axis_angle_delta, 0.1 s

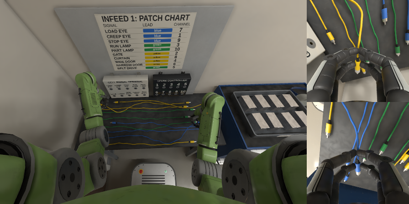R 395 -281 74, -1 -1 -100, 92 40 -1, 0, tips 19 -8 143, 18 4 142, -18 11 144, -18 -12 144. L 523 351 86, 0 1 -100, -95 31 0, 0, tips 19 7 143, 18 -5 143, -18 -11 144, -18 11 145. Base. Head 0 57. Camera 102 0 785, 54 0 -84, 0 -100 0

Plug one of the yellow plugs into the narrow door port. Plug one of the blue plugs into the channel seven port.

right position: 3.2 4.4 0.8; rotation: 0.04 -0.03 1.00 11.6; thumb: 0.0 2.2 -1.3; index: 0.0 -3.0 -2.1; middle: 0.0 -3.7 -2.4; ring: 0.0 3.7 -2.4
left position: 0.2 -4.5 0.2; rotation: 0.00 0.02 -1.00 13.0; thumb: 0.0 -2.2 -1.3; index: 0.0 3.1 -2.1; middle: 0.0 3.7 -2.4; ring: 0.0 -3.8 -2.5
base: 0.0 0.0 0.0
